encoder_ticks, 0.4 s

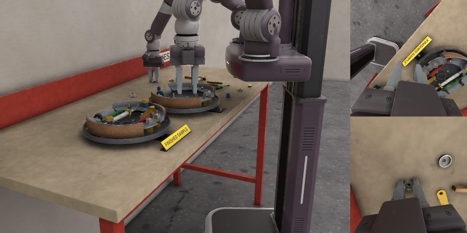R joints 24 48 27 70 0 34 74, 485 -380 862, 1 0 -100, -99 15 -1, 23. L joints 40 14 12 125 1 29 56, 292 383 1014, 1 0 -100, 99 13 1, 32. Torso joints 752. Base. Camera 256 1376 1269, 7 -94 -32, -100 -6 -2
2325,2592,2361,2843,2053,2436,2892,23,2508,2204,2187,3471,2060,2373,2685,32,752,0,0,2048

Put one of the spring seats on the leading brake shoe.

2319,2547,2364,2875,2054,2445,2897,0,2509,2204,2187,3471,2060,2373,2684,32,752,0,0,2048
